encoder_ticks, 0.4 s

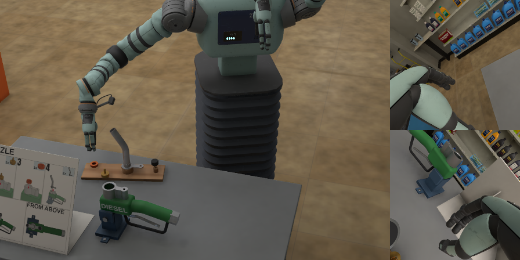R joints -20 47 28 102 77 -69 12, 323 -566 166, 4 2 -100, 99 -16 3, 20, tips 13 23 105, 20 56 105, 5 55 105. L joints 137 41 -92 93 128 -93 107, 444 -24 583, 0 0 -100, -100 0 0, 81, tips 13 10 103, 18 -89 104, 3 -90 105. Torso joints 327. Base. Camera 1943 -380 1262, -83 9 -55, 11 99 -1
1824,2586,2367,3204,2927,1262,2185,20,13,23,105,20,56,105,5,55,105,3604,2520,1000,3103,3503,993,3264,81,13,10,103,18,-89,104,3,-90,105,327,0,0,2048

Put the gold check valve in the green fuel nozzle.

1800,2508,2324,3136,2978,1327,1890,20,13,23,105,20,56,105,5,56,105,3604,2519,1000,3101,3503,992,3263,81,13,10,103,18,-89,104,3,-90,105,326,0,0,2048
